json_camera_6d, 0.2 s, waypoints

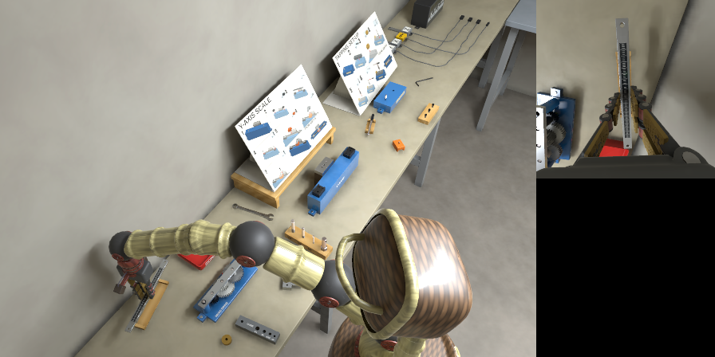R -394 370 1564, 4 65 76, -95 -22 23, 19. Base. Camera 1472, -7 -66 -75
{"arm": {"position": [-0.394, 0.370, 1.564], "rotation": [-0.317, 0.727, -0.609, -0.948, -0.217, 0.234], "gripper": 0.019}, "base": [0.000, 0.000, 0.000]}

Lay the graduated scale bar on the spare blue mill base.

{"arm": {"position": [-0.391, 0.336, 1.530], "rotation": [-0.301, 0.728, -0.616, -0.953, -0.252, 0.168], "gripper": 0.009}, "base": [0.000, 0.000, 0.000]}
